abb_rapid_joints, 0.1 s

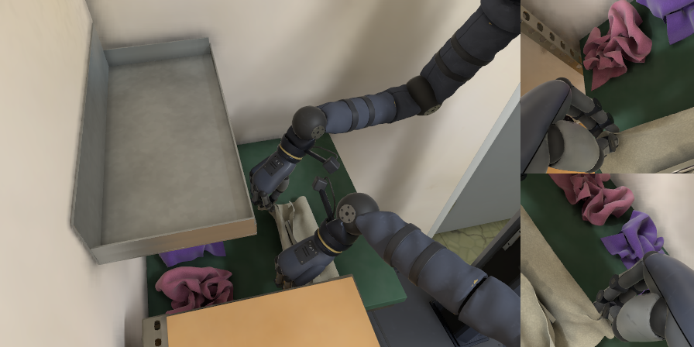R joints 8 16 -8 93 22 -63 -9, 537 -229 58, -1 0 -100, 96 29 -1, 0, tips 15 56 118, 24 50 125, 4 52 124, -13 49 122, -28 51 109. L joints 49 7 -84 74 13 -72 83, 550 -39 60, 0 0 -100, -100 -9 0, 0, tips 15 -46 122, 20 -57 126, 4 -53 124, -13 -50 122, -28 -52 109. Torso joints 916. Camera 713 286 818, -18 -62 -76, -96 28 -1
T_ROB_R: MoveAbsJ [8.4,16.2,-8.3,93.1,22.4,-62.7,-8.8], vmax, fine, tool0;
T_ROB_R: g_MoveTo 0.0;
T_ROB_R: Set_thumb [14.8,56.3,117.6];
T_ROB_R: Set_index [23.7,50.3,124.9];
T_ROB_R: Set_middle [3.6,52.4,124.0];
T_ROB_R: Set_ring [-12.5,48.8,121.9];
T_ROB_R: Set_little [-27.7,50.6,109.3];
T_ROB_L: MoveAbsJ [49.1,6.6,-83.7,74.0,13.3,-72.4,82.7], vmax, fine, tool0;
T_ROB_L: g_MoveTo 0.0;
T_ROB_L: Set_thumb [15.2,-45.9,121.9];
T_ROB_L: Set_index [20.2,-57.4,125.8];
T_ROB_L: Set_middle [4.4,-52.6,123.6];
T_ROB_L: Set_ring [-12.6,-50.2,122.1];
T_ROB_L: Set_little [-27.9,-52.5,109.3];
Set_torso [915.8];

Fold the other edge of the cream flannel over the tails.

T_ROB_R: MoveAbsJ [8.1,16.4,-8.1,94.1,22.5,-63.4,-8.6], vmax, fine, tool0;
T_ROB_R: Set_thumb [18.9,71.5,107.7];
T_ROB_R: Set_index [19.1,34.5,117.0];
T_ROB_R: Set_middle [4.2,46.3,121.0];
T_ROB_R: Set_ring [-12.5,48.3,121.9];
T_ROB_R: Set_little [-27.6,50.9,109.3];
T_ROB_L: MoveAbsJ [49.1,7.1,-83.6,75.1,13.4,-73.3,82.7], vmax, fine, tool0;
T_ROB_L: Set_thumb [19.0,-72.3,107.0];
T_ROB_L: Set_index [19.6,-36.8,116.8];
T_ROB_L: Set_middle [4.6,-47.4,121.1];
T_ROB_L: Set_ring [-12.6,-50.4,122.0];
T_ROB_L: Set_little [-27.9,-52.4,109.3];
